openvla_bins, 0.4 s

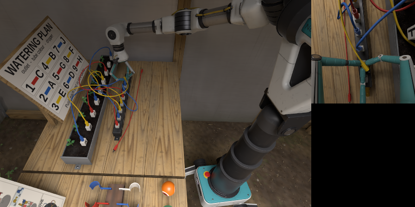R -174 -125 1102, 11 81 58, -76 -31 58, 13, tips 0 -12 167, 12 7 168, -11 5 166. Base. Camera 786, 1 -66 -76

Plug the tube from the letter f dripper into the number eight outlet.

129 119 118 128 128 128 1 128 129 127 127 128 127 128 128 129 128 128 128
